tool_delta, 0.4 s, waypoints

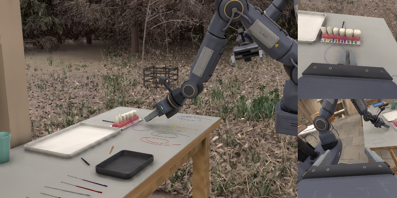R 439 178 1613, -18 35 -92, -94 22 27, 110. L -6 367 1356, -71 59 39, 48 0 88, 8. Camera 1197, 0 21 98, 100 2 0

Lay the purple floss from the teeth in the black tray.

R500500500500500500500 L488502512501500499501
